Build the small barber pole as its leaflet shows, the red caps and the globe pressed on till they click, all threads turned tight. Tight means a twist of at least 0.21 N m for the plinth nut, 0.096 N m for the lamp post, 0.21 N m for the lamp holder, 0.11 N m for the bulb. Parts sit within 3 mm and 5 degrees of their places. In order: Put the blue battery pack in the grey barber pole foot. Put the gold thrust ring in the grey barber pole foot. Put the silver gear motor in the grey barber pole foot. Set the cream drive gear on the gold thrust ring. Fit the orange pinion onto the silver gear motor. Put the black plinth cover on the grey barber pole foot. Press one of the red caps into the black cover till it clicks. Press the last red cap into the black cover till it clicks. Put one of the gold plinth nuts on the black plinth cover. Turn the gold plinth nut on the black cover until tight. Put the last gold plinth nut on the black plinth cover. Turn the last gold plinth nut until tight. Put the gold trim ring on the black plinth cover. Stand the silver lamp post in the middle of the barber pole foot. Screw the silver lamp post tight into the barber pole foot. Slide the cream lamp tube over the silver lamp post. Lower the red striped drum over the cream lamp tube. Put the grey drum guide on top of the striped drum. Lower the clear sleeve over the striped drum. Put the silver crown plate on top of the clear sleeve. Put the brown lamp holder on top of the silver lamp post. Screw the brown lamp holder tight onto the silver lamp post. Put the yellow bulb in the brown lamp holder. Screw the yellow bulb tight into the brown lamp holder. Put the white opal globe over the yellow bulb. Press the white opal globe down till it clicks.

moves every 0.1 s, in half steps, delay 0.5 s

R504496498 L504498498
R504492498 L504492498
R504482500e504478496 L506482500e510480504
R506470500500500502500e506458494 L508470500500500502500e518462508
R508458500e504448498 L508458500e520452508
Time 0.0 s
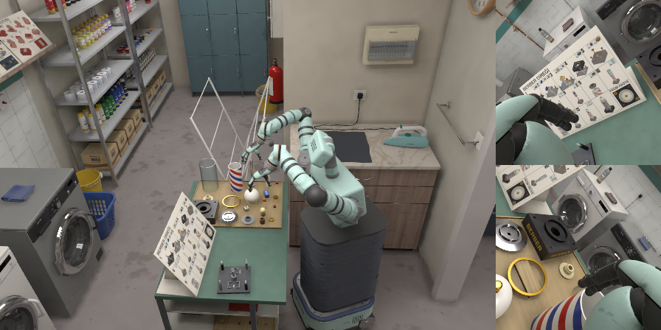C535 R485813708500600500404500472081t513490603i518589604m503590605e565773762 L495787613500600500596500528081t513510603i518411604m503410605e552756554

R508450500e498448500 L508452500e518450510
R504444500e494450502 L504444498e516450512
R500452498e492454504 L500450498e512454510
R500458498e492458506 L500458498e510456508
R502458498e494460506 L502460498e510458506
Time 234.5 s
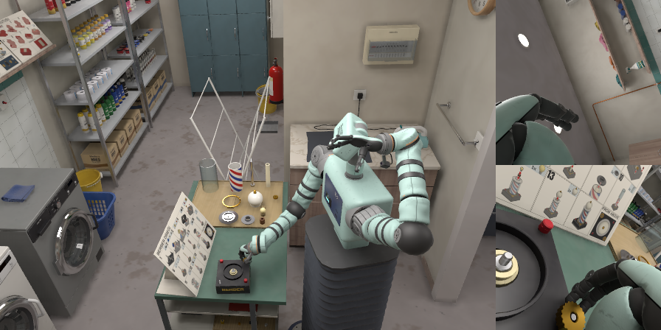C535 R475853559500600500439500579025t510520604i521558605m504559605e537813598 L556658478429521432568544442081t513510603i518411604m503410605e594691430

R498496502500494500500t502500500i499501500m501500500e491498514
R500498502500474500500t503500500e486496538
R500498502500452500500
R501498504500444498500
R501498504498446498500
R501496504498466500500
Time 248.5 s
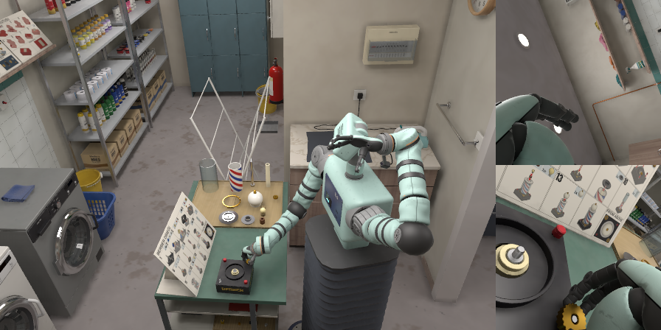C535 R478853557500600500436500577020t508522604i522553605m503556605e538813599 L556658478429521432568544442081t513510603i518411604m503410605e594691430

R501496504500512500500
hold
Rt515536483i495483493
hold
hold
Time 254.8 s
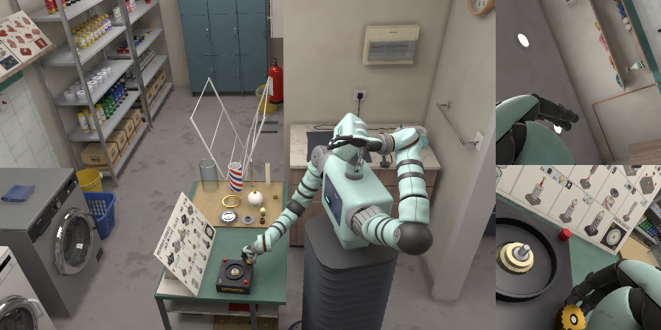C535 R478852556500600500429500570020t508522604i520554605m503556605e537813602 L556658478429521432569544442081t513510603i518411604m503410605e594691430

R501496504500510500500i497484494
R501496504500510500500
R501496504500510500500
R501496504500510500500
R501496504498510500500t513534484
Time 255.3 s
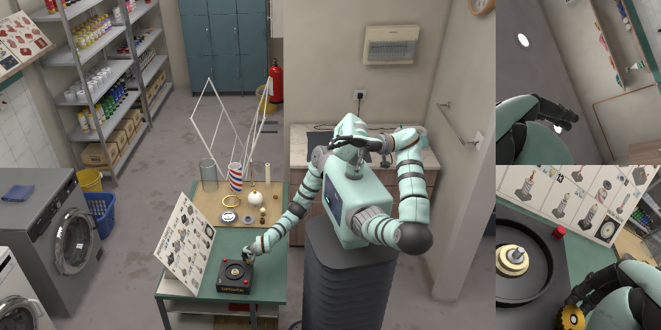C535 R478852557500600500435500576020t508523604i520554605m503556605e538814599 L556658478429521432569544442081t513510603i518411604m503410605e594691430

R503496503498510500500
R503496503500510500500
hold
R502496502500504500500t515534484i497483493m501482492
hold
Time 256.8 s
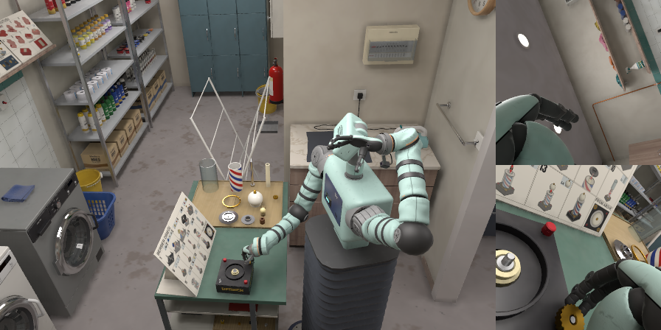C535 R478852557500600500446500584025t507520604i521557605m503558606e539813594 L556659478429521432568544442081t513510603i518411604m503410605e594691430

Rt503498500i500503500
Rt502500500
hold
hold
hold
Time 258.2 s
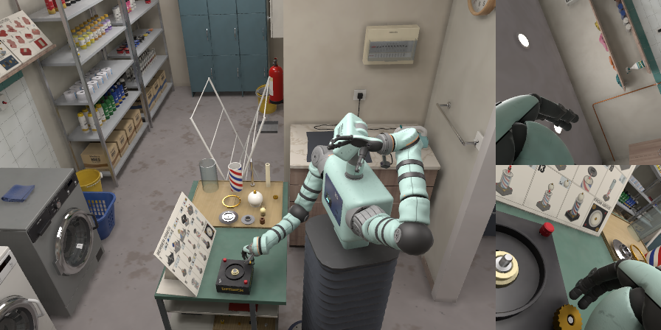C535 R478851557500600500446500584043t513512604i520567605m505567606e540813593 L556658478429521432568544442081t513510603i518411604m503410605e594691430

R510458602502468500500e508498615
R510460602502468500500
R508460603500468500500
R507458601500468500500e509456635
R509458600502468498500e513438638
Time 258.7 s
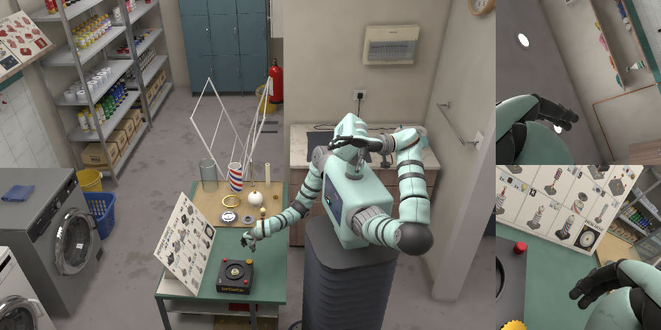C535 R479837567500600499431501572043t513512604i520567605m505567606e541815602 L556659478429521433568544442081t513510603i518411604m503410605e594691430

R514462601502466498500
R516470603500466500500
R518478604500466500500
R522486602500464498500
R525496599500462498500
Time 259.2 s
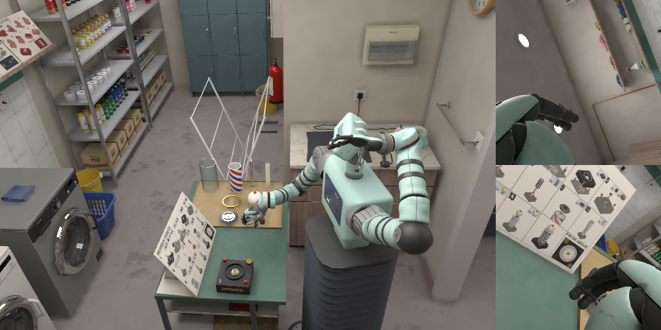C535 R482826595499600499412500548043t513512604i520567605m505567606e544809637 L556658478429521432568544442081t513510603i518411604m503410605e594691430

R527506596500464500500
R530518592498464502500
R534528589498462500500e576426520
R535536589500464500500e554432513
R537546584500466500500e527426513
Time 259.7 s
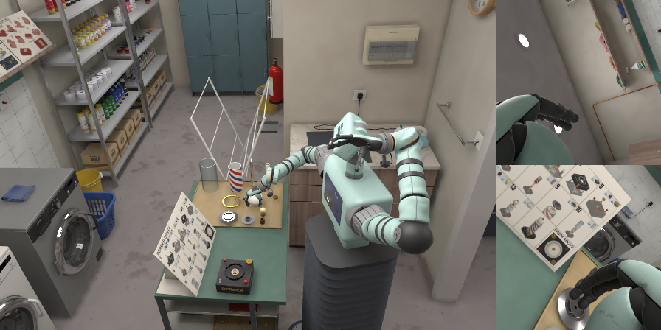C535 R487820623501600500401501516043t513512604i520567605m505567606e559783671 L556658479429521432568544442081t513510603i518411604m503410605e594691430

R531544569500470502500e494430510
R520530547500480502500
R515522530500486500500e462444504
R514522517500486498500e416420498
R511520522502488500500e389414489
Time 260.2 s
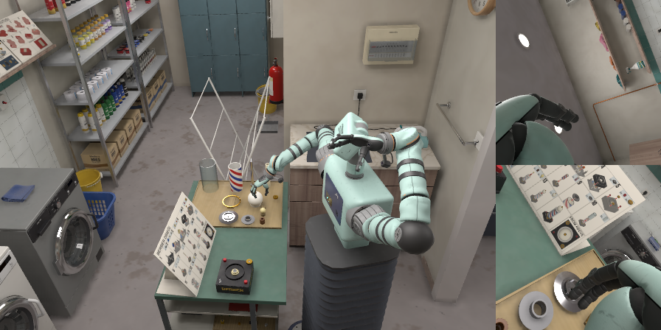C535 R496828649501600499402501481043t513512604i520567605m505567606e580759681 L557658479429521432568544442081t513510603i518411604m503410605e594691430

R510516537502490502500e413442484
R517520550500486502500
R530532553500478500500
R537544557500474498500
R539550567500472498500
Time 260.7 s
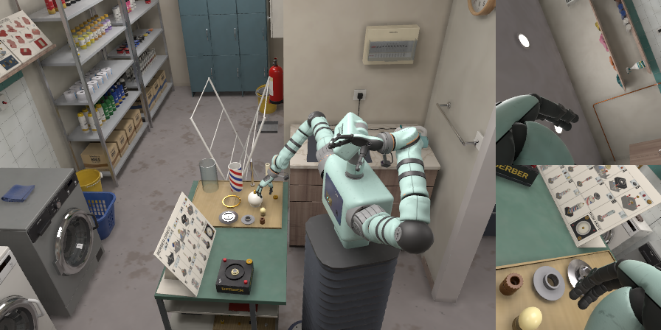C535 R502837659501600499407500463043t513512604i520567605m505567606e570739683 L557658479429521432568544442081t513510603i518411604m503410605e594691430

R542552571502468498500
R539550567502468498500
R531544557502474500500
R520534535502486500500
R509522512502494500500
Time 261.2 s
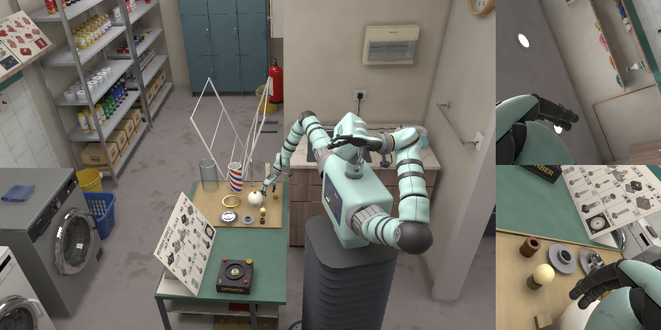C535 R508846675499600499415499447043t513512604i520567605m505567606e558736681 L556658479429521432568544442081t513510603i518411604m503410605e594691430

R502508502
R500500498
hold
hold
hold
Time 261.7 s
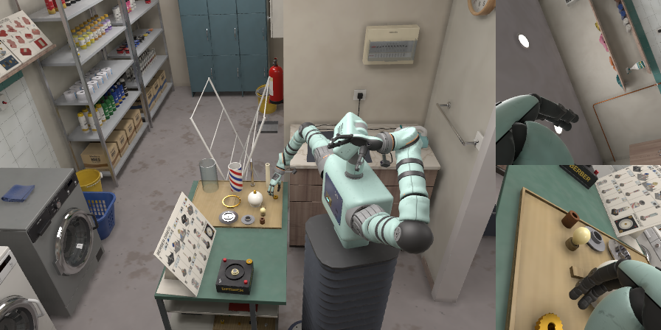C535 R516858689500600499429499430043t513512604i520567605m505567606e559753681 L556658479429521432568544442081t513510603i518411604m503410605e594691430

hold
R497496497
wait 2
R502502498502500500500
R503510497
R503518497
R501524496
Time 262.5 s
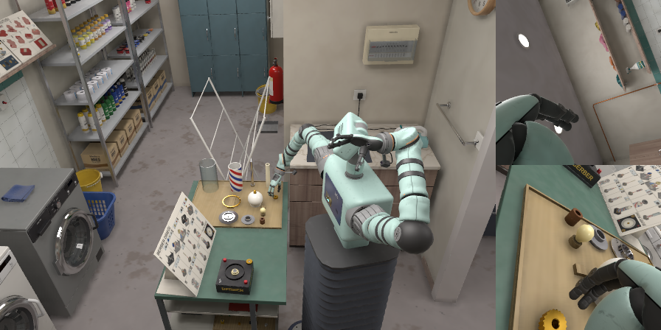C535 R516859689500600499429499429043t513512604i520567605m505567606e559755681 L556658479429521432568544442081t513510603i518411604m503410605e594691430

R500520498
R500512498
R500504498
hold
hold
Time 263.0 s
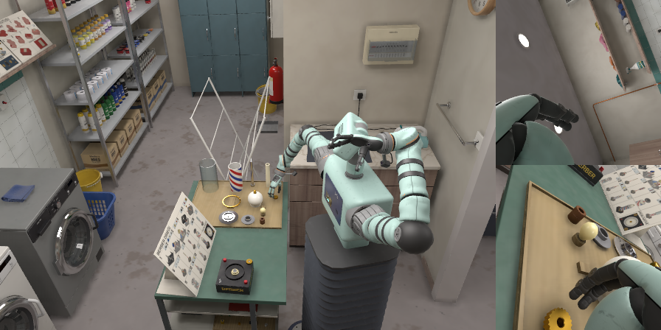C535 R517862689500600500429500429043t513512604i520567605m505567606e559757681 L556658479429521432568544442081t513510603i518411604m503410605e594691430

Rt500503500i500497500m501497499
Rt500505500i500495500m501494499
Ri500495500
Rt500504500i500495500m500495500
Rt500504500i500495500m500496500
Ri500495500m500496500
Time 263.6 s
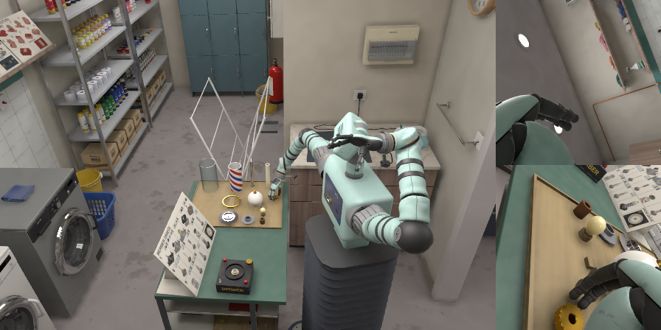C535 R517866689500600500429500429043t513512604i520567605m505567606e559761680 L556658479429521432568544442081t513510603i518411604m503410605e594691430

Rt500503500i500495500m500496500
Rt500504500i500495500m500496500
Rt500499500i500494500m500501500
Rt500502500i500498500m500499500
Rt500509498i499496498m500496498
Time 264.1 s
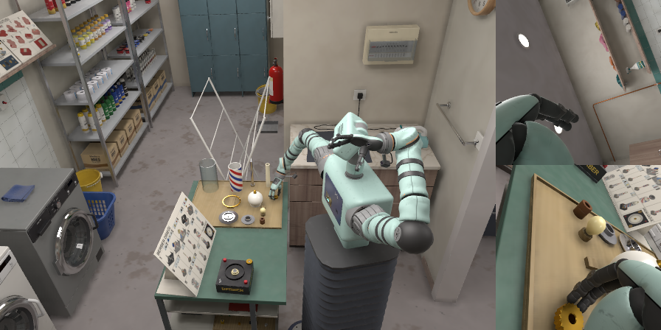C535 R517866689500600500429500429031t513517604i520560605m506560605e559761680 L556658479429521432568544442081t513510603i518411604m503410605e594691430

R500498498t501516496i499495498m499493498
R500496498t501510498i499497499m500497499
R500484498t501510498i499496499m500496499
R500468498t501510498i499495499
R500442498t501512497i499493498m500494498
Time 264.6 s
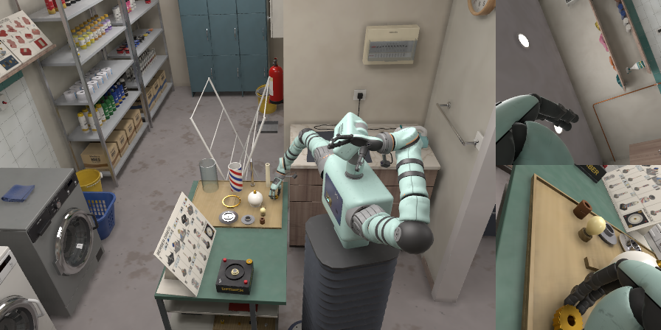C535 R517866689500600500429500429026t513518605i520555606m506558605e559761680 L556658479429521432568544442081t513510603i518411604m503410605e594691430

R500418498
R499402496t501513497m499493498
R499394496t501515497i499492498m499492498
R500398498t501516496m499492497
R500410498
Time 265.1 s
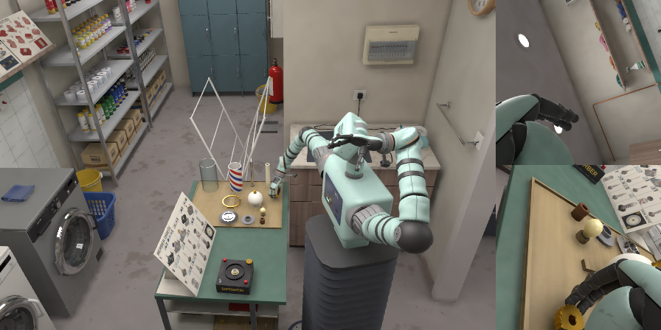C535 R517863689500600500429500429024t513520604i520556605m506557605e559758681 L556658479429521432568544442081t513510603i518411604m503410605e594691430

R498434498
R498458498
R500480498
hold
hold
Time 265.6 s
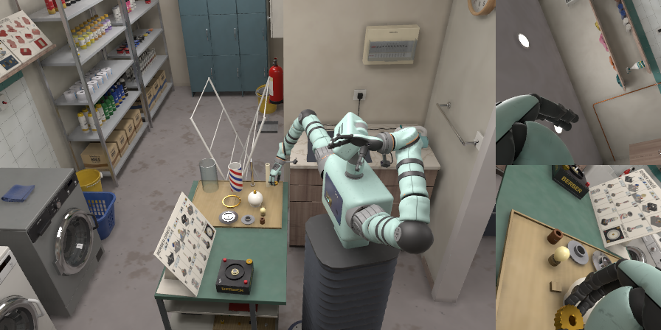C535 R517838689500600501429501429023t513520604i520555605m505556605e558732680 L556658479429521432568544442081t513510603i518411604m503410605e594691430

R500496498
hold
R497496497
R490498492500502500500
R481502486500504500500
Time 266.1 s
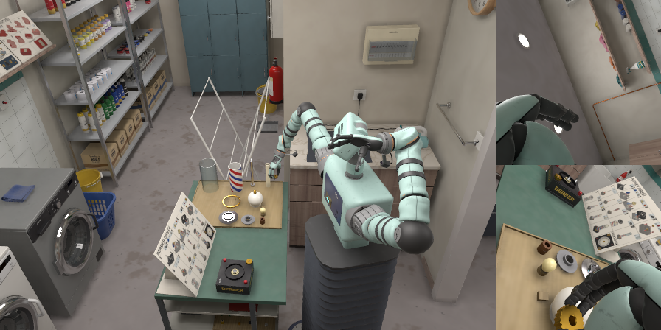C535 R517828689500600500429500429023t513520604i520555605m505556605e556723678 L556658479429521432568544442081t513510603i518411604m503410605e594691430

R473504481500506500500
R464506475500508500500
R454506469500510500500
R449506464502510500500
R444506457502510500500
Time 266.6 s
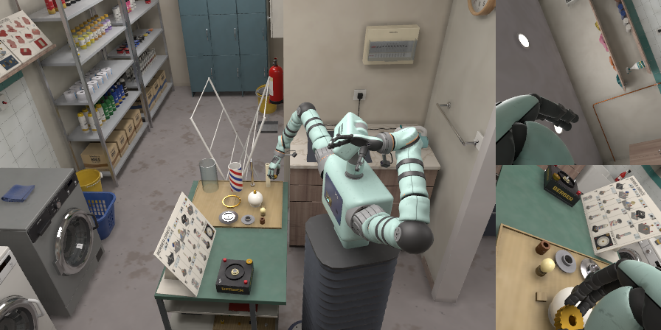C535 R515829688500600500429500430023t513520604i520555605m505556605e556724678 L556658479429521432568544442081t513510603i518411604m503410605e594691430

R443504453500512500500e486514501
R442502449500512502500e484512499
R442498449500510502500e481510498
R448496450500508500500e481512498
R453492451500508500500e479508496
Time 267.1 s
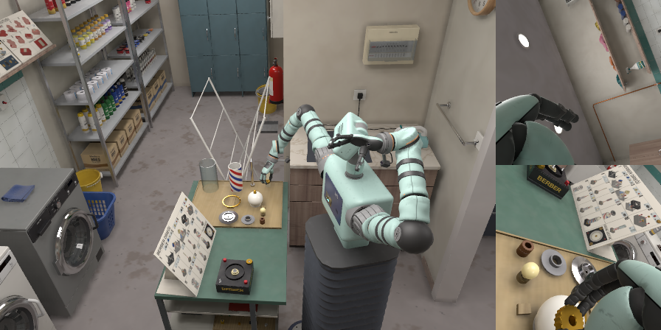C535 R504832681501600500423501436023t513520604i520555605m505556605e555727679 L556658479429521432568544442081t513510603i518411604m503410605e594691430

R460492456500506502500e476504495
R464492459500504502500e474502493
R470492464500504500500e472500492
R472490465498504500500e476492491
R474490467498504500500e473490489
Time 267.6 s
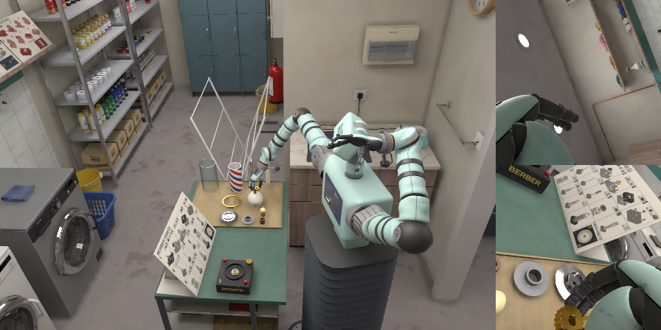C535 R489833668501600500417501444023t513520604i520555605m505556605e551731679 L556658479429521432568544442081t513510603i518411604m503410605e594691430

R474490465500504500500e468486486
R470488457e461482482
R467484450500504502500e454482477
R463482441
R463478434502502500500
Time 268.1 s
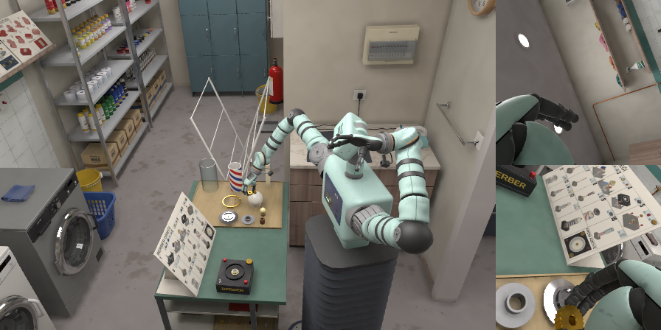C535 R480832657500600500415500448023t513520604i520555605m505556605e544731677 L556658479429521432568544442081t513510603i518411604m503410605e594691430

R467476433502502500500e472496484
R472476436500502500500e487510495
R480478443e499522504
R483476448e501526506
R482474447e499526504
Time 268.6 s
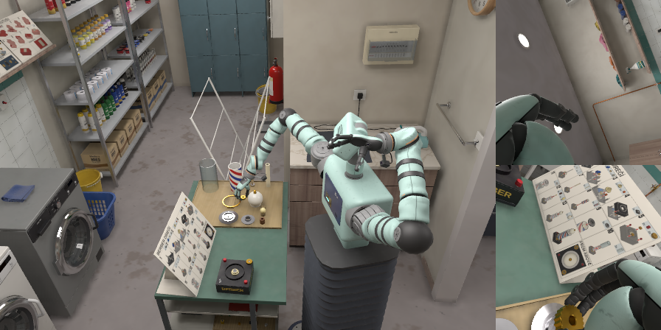C535 R471829644500600500413500450023t513520604i520555605m505556605e533727672 L556658479429521432569544442081t513510603i518411604m503410605e594691430

R482470436498498500500e494528501
R481456412498496500500e485526495
R484434377498490500500
R493422364500486502500
R506426384500486502500e458480468
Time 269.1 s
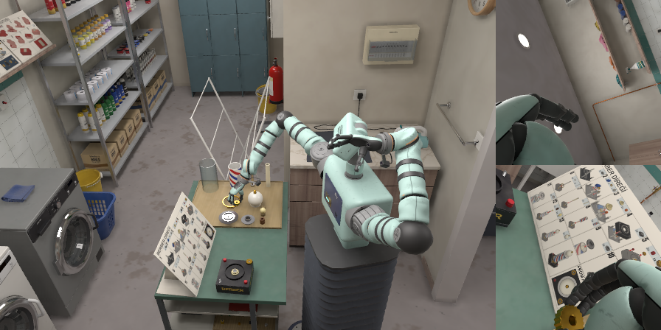C535 R464823628500600501413501451023t513520604i520555605m505556605e529730670 L556658479429521432568544442081t513510603i518411604m503410605e594691430

R516438413498488500500e469472472
R521448438498488500500e481472479
R521460457500490500500e486476483
R518466470500492500500t500516496m501493498
R512478481
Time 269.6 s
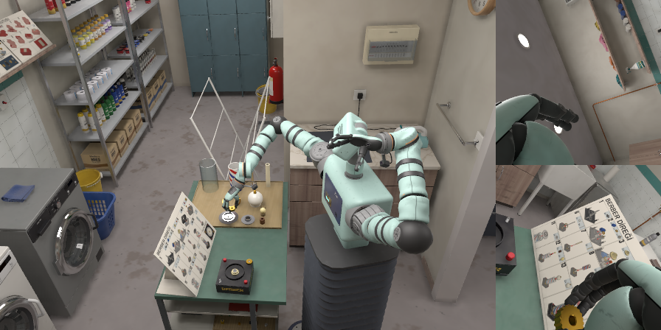C535 R460808600500600500417500444022t513520604i520555605m505556605e522734666 L556658479429521432569544442081t513510603i518411604m503410605e594691430

R506488490500496500500
R503494495500498500500
hold
hold
hold
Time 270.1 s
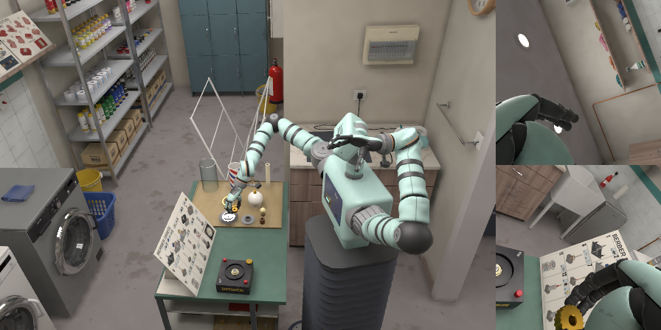C535 R465797585500600500422500437023t513520604i520555605m505556605e517728661 L556658478429521432568544442081t513510603i518411604m503410605e594691430

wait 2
R502496502
R503496503
R502498502t503516496m499492497
hold
R502496500
hold
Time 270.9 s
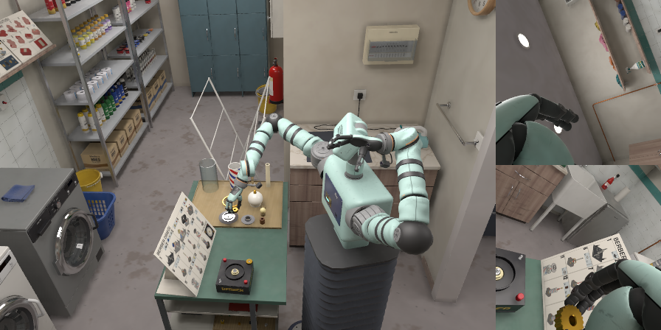C535 R465796585500600500423500436023t512520604i520555605m506557605e516727661 L556658479429521432568544442081t513510603i518411604m503410605e594691430

B503503506
B511509521
B519516539
B526521552
R489502483502500498500 B529525558
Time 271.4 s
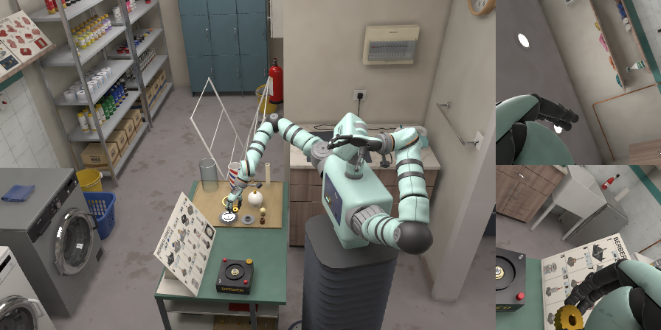C535 R466796585500600500423500436023t513520604i520555605m506556605e517727661 L556658478429521432568544442081t513510603i518411604m503410605e594691430

B529525558
B525521551
B519515537
B509508519
hold
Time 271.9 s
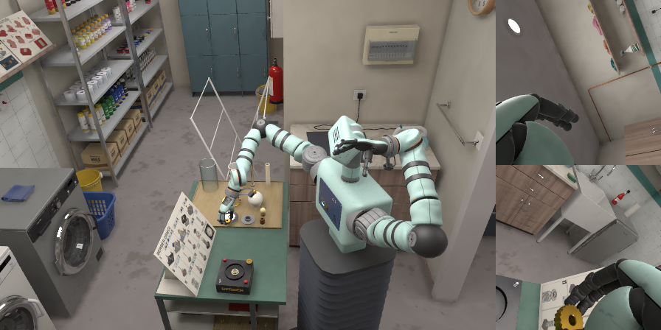C535 R455796561500600500432499427023t513520604i520555605m506556605e499727645 L559658468439521424575544451081t513510603i518411604m503410605e601692424

hold
hold
hold
hold
hold
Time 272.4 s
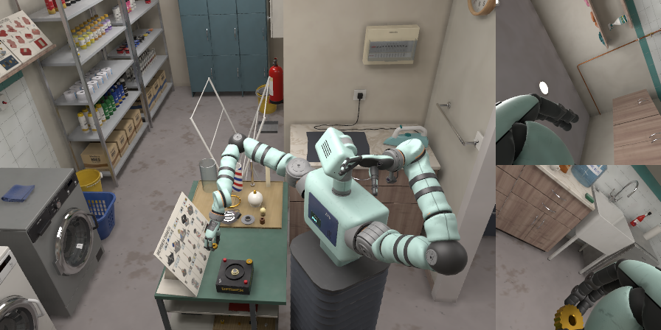C535 R446796530500600501443501418023t513520604i520555605m506556605e476727620 L561659451450522416581545463081t513510603i518411604m503410605e611691417

hold
hold
R506494506
R504496506
R502508502
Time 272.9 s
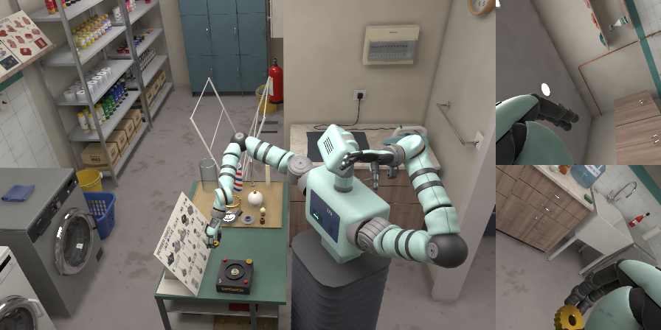C535 R446796533500600500443500418023t513520604i520555605m506556605e475727619 L561658454450521416581544462081t513510603i518411604m503410605e611691417

R500522500
R498544498
R498568498
R502588500 L500498498
R502598502
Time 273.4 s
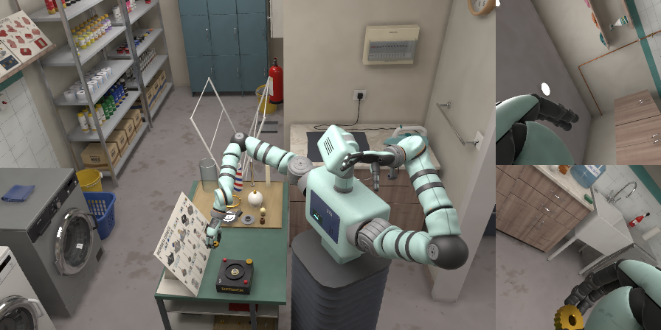C535 R446796533500600500443500418023t513520604i520555605m506556605e475727619 L562658454450521416581544462081t513510603i518411604m503410605e611691417

R502602504
R502604504
R502598502
R502590500
R502568500
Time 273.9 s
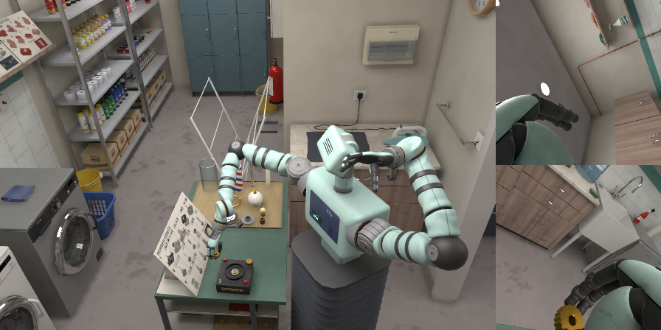C535 R446815532500600500443501418023t513520604i520555605m506556605e473736617 L561659453450521416581544462081t513510603i518411604m503410605e611691417

R500542500e503532490
R500518500e500514494
R502504500e502506500
Re502502502
R502496502500500502500
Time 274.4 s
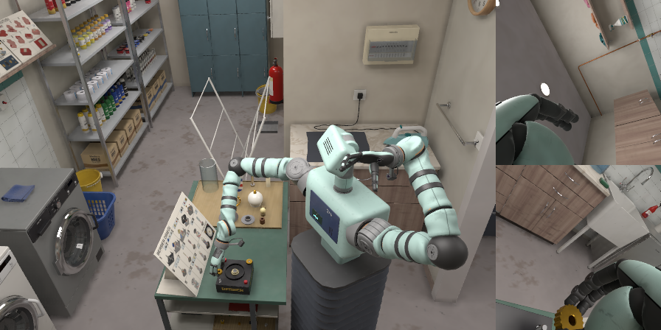C535 R446842533501600500443501418023t513520604i520555605m506556605e471756613 L561658454450521416581544462081t513510603i518411604m503410605e611691417

hold
R500496500
hold
Re506512506
Re517530517
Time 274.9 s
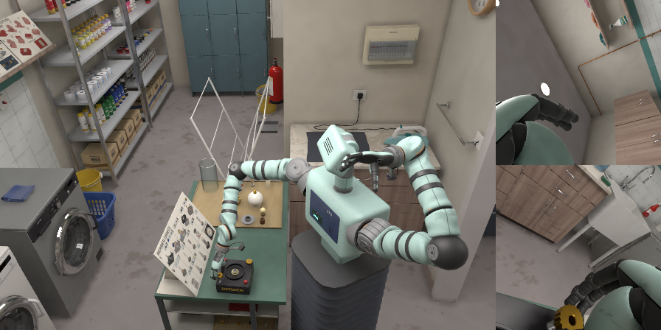C535 R446846533500600500443500418023t513520604i520555605m506556605e472760611 L561658453450521416581544462081t513510603i518411604m503410605e611691417

Re527544523
R502496500e531550522
Re533556516
Re537558514
Re540560510
Re532544506
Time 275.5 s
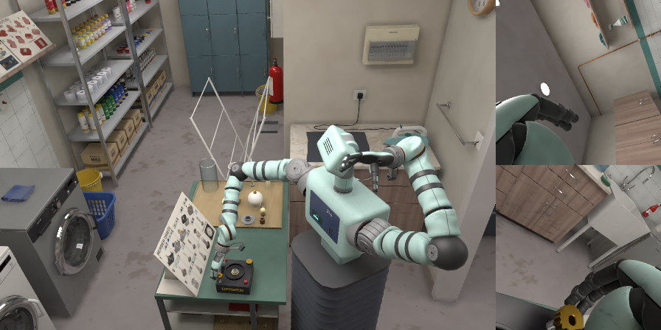C535 R446846533500600500443500418023t513520604i520555605m506556605e474764613 L561659453450521416581544462081t513510603i518411604m503410605e611691417

hold
hold
hold
hold
hold
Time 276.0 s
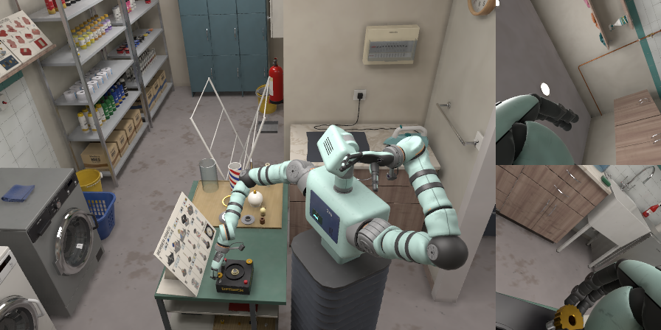C535 R446846533500600500443500418023t513520604i520555605m506556605e483779617 L561658454450521416581544462081t513510603i518411604m503410605e611691417

R502500498
R500504496
R500506496
R502508496
R502508498
R502508500
